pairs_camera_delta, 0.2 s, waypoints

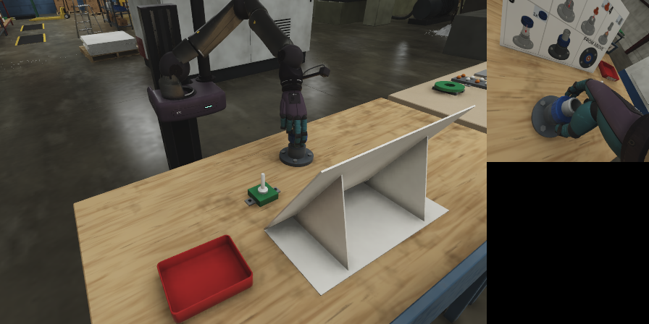R 167 -80 881, 5 82 57, 0 57 -82, 64, tips 15 7 124, 24 86 126, 7 87 125, -10 40 66, -21 39 59. Base. Camera 1374, -4 -83 -56

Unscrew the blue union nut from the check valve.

position x=+1 y=-3 z=+0 rotation rx=+0.9 ry=+27.4 rz=+19.3 grip=-1 thumb thumb_x=+0 thumb_y=+0 thumb_z=+0 index index_x=+0 index_y=+1 index_z=+0 middle middle_x=+0 middle_y=+1 middle_z=+0 ring ring_x=+0 ring_y=+0 ring_z=+0 little little_x=+0 little_y=+0 little_z=+0 | base forward=+0 left=+0 turn_left=+0.0
